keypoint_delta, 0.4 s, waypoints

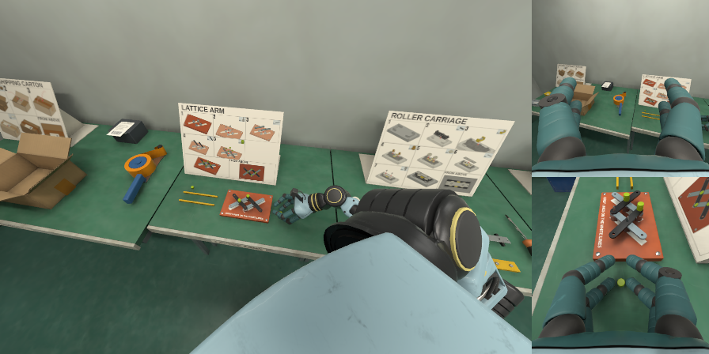R 50 600 322, -78 61 13, 16 0 99, 14, tips 19 -14 131, 19 15 131, -19 16 131, -19 -16 131. L -496 88 -54, -9 7 99, 100 1 9, 112, tips 19 66 131, 19 -66 131, -19 -66 131, -19 66 131. Base. Head -38 51. Camera 628, 0 78 63, 100 0 0

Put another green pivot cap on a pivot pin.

R500500501501500512497500489t500507500i500494500m500495500r500506500 L500500500 B500500500
